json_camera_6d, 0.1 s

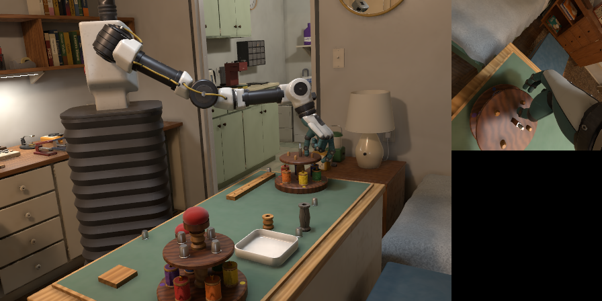R 298 16 1362, -16 93 34, 84 31 -44, 45, tips 15 17 125, 24 76 125, 6 77 125, -10 39 64, -21 39 59. Base. Camera 479, -7 -97 -24
{"arm": {"position": [0.298, 0.016, 1.362], "rotation": [0.513, -0.216, 0.831, 0.843, 0.309, -0.440], "gripper": 0.045, "thumb": [0.015, 0.017, 0.125], "index": [0.024, 0.076, 0.125], "middle": [0.006, 0.077, 0.125], "ring": [-0.010, 0.039, 0.064], "little": [-0.021, 0.039, 0.059]}, "base": [0.000, 0.000, 0.000]}

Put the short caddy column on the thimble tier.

{"arm": {"position": [0.298, 0.016, 1.362], "rotation": [0.513, -0.216, 0.831, 0.843, 0.309, -0.440], "gripper": 0.044, "thumb": [0.015, 0.018, 0.125], "index": [0.024, 0.076, 0.125], "middle": [0.006, 0.078, 0.126], "ring": [-0.010, 0.040, 0.065], "little": [-0.021, 0.039, 0.060]}, "base": [0.000, 0.000, 0.000]}
